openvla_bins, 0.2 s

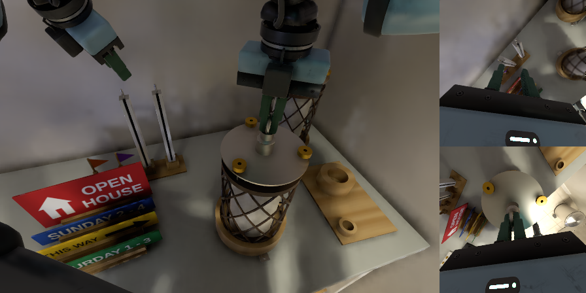R 83 -38 360, -1 71 70, 95 23 -23, 7. L -199 -154 412, 6 28 96, 73 65 -24, 36. Base. Head 18 44. Camera 1353, 0 -72 -70

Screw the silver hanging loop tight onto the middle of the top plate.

128 128 128 129 182 179 0 128 128 128 128 128 128 84 128 128 128 128 128
